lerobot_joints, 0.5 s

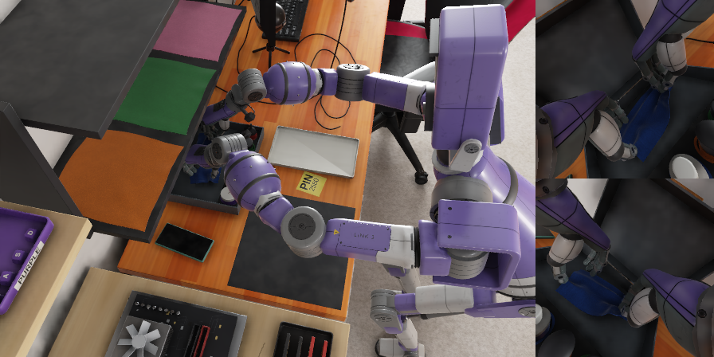R joints 104 29 -56 69 -128 65 -159, 725 -157 57, 2 4 -100, 98 21 3, 0, tips 16 51 119, 19 56 125, 4 55 124, -13 51 122. L joints 115 6 -77 53 53 -58 35, 728 -40 46, 3 -4 -100, -96 27 -4, 42, tips 15 -18 125, 21 -76 125, 4 -76 126, -12 -76 121. Torso joints 259. Base. Camera 363 683 1128, 14 -56 -82, -97 -23 -1
{"right_j1.pos": 104.3, "right_j2.pos": 29.2, "right_j3.pos": -56.4, "right_j4.pos": 68.9, "right_j5.pos": -128.1, "right_j6.pos": 65.2, "right_j7.pos": -159.1, "right_grip.pos": 0, "right_thumb_x.pos": 15.6, "right_thumb_y.pos": 51.1, "right_thumb_z.pos": 118.8, "right_index_x.pos": 19.3, "right_index_y.pos": 56.0, "right_index_z.pos": 124.9, "right_middle_x.pos": 3.8, "right_middle_y.pos": 54.6, "right_middle_z.pos": 123.7, "right_ring_x.pos": -12.6, "right_ring_y.pos": 51.0, "right_ring_z.pos": 122.0, "left_j1.pos": 114.6, "left_j2.pos": 5.6, "left_j3.pos": -76.6, "left_j4.pos": 52.6, "left_j5.pos": 52.8, "left_j6.pos": -57.8, "left_j7.pos": 35.3, "left_grip.pos": 44, "left_thumb_x.pos": 15.3, "left_thumb_y.pos": -18.3, "left_thumb_z.pos": 124.8, "left_index_x.pos": 21.0, "left_index_y.pos": -76.0, "left_index_z.pos": 125.4, "left_middle_x.pos": 4.3, "left_middle_y.pos": -75.6, "left_middle_z.pos": 125.6, "left_ring_x.pos": -12.3, "left_ring_y.pos": -76.1, "left_ring_z.pos": 121.5, "t1.pos": 258.7, "forward.pos": 0.0, "left.pos": 0.0, "turn_left.pos": 0.0}

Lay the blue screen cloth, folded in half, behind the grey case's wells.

{"right_j1.pos": 104.3, "right_j2.pos": 29.2, "right_j3.pos": -56.4, "right_j4.pos": 68.8, "right_j5.pos": -128.1, "right_j6.pos": 65.2, "right_j7.pos": -159.1, "right_grip.pos": 0, "right_thumb_x.pos": 20.0, "right_thumb_y.pos": 71.7, "right_thumb_z.pos": 106.3, "right_index_x.pos": 20.0, "right_index_y.pos": 35.5, "right_index_z.pos": 115.1, "right_middle_x.pos": 4.7, "right_middle_y.pos": 46.3, "right_middle_z.pos": 119.8, "right_ring_x.pos": -12.6, "right_ring_y.pos": 51.0, "right_ring_z.pos": 122.0, "left_j1.pos": 114.5, "left_j2.pos": 6.8, "left_j3.pos": -76.6, "left_j4.pos": 56.1, "left_j5.pos": 52.0, "left_j6.pos": -59.3, "left_j7.pos": 37.4, "left_grip.pos": 46, "left_thumb_x.pos": 15.4, "left_thumb_y.pos": -17.1, "left_thumb_z.pos": 124.9, "left_index_x.pos": 20.7, "left_index_y.pos": -76.5, "left_index_z.pos": 125.4, "left_middle_x.pos": 4.8, "left_middle_y.pos": -75.7, "left_middle_z.pos": 125.8, "left_ring_x.pos": -12.2, "left_ring_y.pos": -76.6, "left_ring_z.pos": 121.4, "t1.pos": 258.7, "forward.pos": 0.0, "left.pos": 0.1, "turn_left.pos": 0.0}
